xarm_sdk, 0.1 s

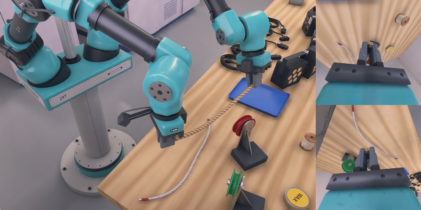R 750 -144 986, 1 1 -100, -91 42 -1, 10. L 784 258 976, 33 -2 -94, 94 -2 33, 10. Camera 1036 -455 1491, -53 52 -67, 71 71 -1
right.set_servo_cartesian([750.4, -143.7, 986.3, -179.5, 0.6, -114.5])
right.set_gripper_position(93)
left.set_servo_cartesian([783.5, 257.8, 975.6, 160.6, 0.6, 88.3])
left.set_gripper_position(94)

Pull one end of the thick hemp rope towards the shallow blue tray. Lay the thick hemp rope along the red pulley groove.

right.set_servo_cartesian([757.2, -119.9, 997.3, -179.5, 0.6, -112.8])
right.set_gripper_position(0)
left.set_servo_cartesian([818.3, 278.3, 985.7, 157.0, 0.3, 80.6])
left.set_gripper_position(0)
